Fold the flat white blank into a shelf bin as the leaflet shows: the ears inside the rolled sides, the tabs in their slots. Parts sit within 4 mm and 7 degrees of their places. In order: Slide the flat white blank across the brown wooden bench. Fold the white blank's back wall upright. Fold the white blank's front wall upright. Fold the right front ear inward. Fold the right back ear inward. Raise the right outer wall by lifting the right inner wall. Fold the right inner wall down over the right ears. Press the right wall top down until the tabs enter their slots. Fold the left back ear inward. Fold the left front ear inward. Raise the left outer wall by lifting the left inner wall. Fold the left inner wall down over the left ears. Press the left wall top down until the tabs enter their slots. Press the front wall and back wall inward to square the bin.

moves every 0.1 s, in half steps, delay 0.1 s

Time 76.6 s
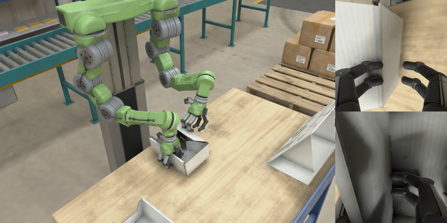C535 R494750510501600501576499565004t518486630i518506629m482507629r482486630e427695546 L519725536473593475569537562037t518530630i518477626m482477627r482530630e496693611

L487528489507500493500i500488506m500488506
L499514498505500494500i500490504m500490504
L504506505505500496500i500493503m500493503
L504502505503500498500i500496502
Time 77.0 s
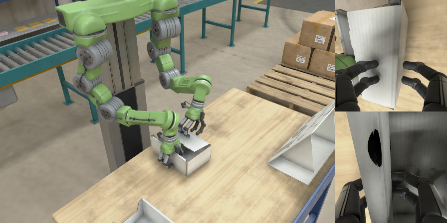C535 R495750510500600500576500565004t518486630i518506630m482507629r482486630e427695546 L518729534476595478571533563048t518530630i518466631m482467631r482530630e496694611

Li500498501m500498501
Li500500501m500500501
Li500501500m500501500
Li500502500m500501500
